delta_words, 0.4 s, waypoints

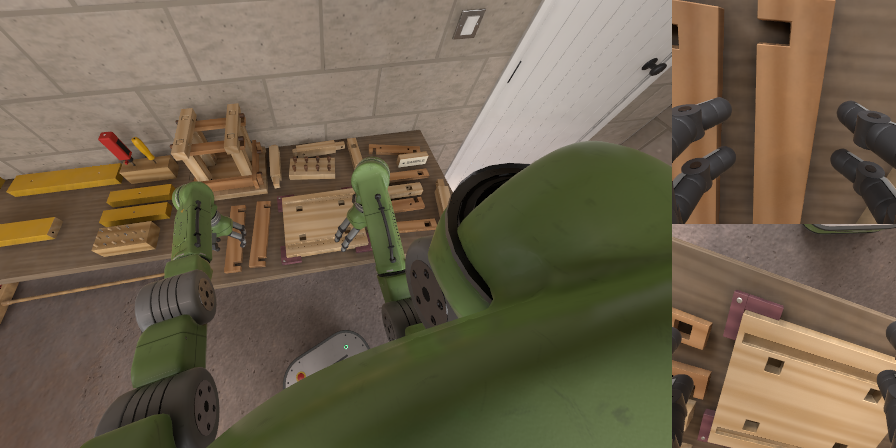R 77 662 359, 0 100 0, -86 0 -51, 126, tips 18 -74 147, 18 74 147, -18 74 147, -18 -74 147. L -369 766 378, 0 100 0, -98 0 -18, 67, tips 18 41 147, 18 -42 147, -18 -42 147, -18 42 147. Base. Head -31 59. Camera 833, 0 86 51, 100 0 0

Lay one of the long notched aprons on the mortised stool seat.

R right 0 L left 4 down 30 away 2 cw 3 open 5t500503500i500498500m500498500r500502500
